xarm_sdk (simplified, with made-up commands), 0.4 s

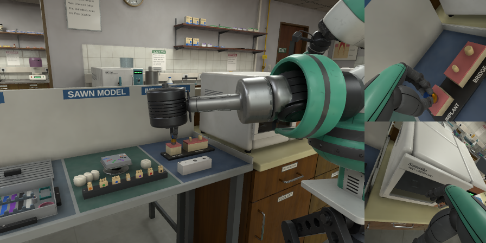R 391 -30 333, 0 0 -100, 100 0 0, 96, tips 15 -12 123, 21 106 124, 4 106 125, -13 107 122, -28 104 102. L 525 441 96, -2 0 -100, -100 -4 2, 4, tips 16 -36 124, 24 -52 124, 6 -59 126, -10 -41 59, -21 -40 53. Base. Camera -468 551 411, 96 -14 -24, -14 -99 2
right.set_servo_cartesian([391.3, -30.2, 332.9, -179.9, 0.0, 90.0])
right.set_gripper_position(850)
right.move_thumb(15.0, -12.1, 123.1)
right.move_index(21.1, 105.7, 124.2)
right.move_middle(4.0, 106.3, 125.3)
right.move_ring(-12.5, 106.7, 121.6)
right.move_little(-28.2, 104.4, 102.2)
left.set_servo_cartesian([525.0, 441.3, 96.2, 179.0, -0.2, -87.7])
left.set_gripper_position(35)
left.move_thumb(15.7, -36.2, 124.2)
left.move_index(23.8, -51.6, 123.9)
left.move_middle(6.3, -58.7, 126.1)
left.move_ring(-9.8, -40.6, 58.7)
left.move_little(-21.3, -39.7, 53.4)
base.move(0.0, 0.0, 0.0)

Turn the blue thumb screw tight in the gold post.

right.set_servo_cartesian([391.6, -30.3, 332.8, -179.9, 0.0, 90.0])
left.set_servo_cartesian([526.2, 442.0, 97.9, 180.0, -0.5, -127.0])
left.set_gripper_position(0)
left.move_thumb(17.4, -58.3, 115.4)
left.move_index(21.8, -45.6, 121.9)
left.move_middle(5.9, -45.5, 119.8)
left.move_ring(-9.8, -41.6, 56.7)
left.move_little(-21.3, -40.7, 51.4)
base.move(0.1, -0.1, 0.0)
